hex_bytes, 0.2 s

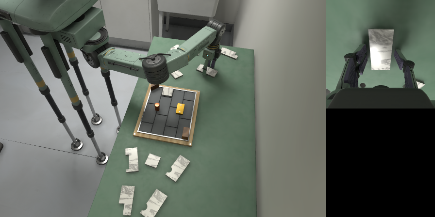R 237 918 946, 0 100 0, -54 0 -84, 64. Base. Camera 942, 0 80 59, 100 0 0

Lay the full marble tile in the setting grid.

7FF801806800800800A7C800800800
